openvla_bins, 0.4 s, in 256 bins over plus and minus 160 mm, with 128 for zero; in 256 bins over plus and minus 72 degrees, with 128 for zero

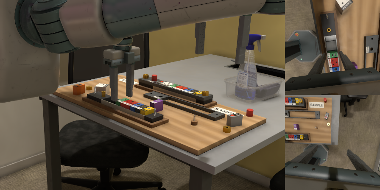R 200 -107 1032, -2 95 30, 61 25 -75, 128. L -72 1 1379, -2 95 31, 70 -20 68, 60. Camera 497, 2 -95 -30

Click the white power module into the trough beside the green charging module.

128 128 128 128 128 128 255 109 108 167 130 65 108 119
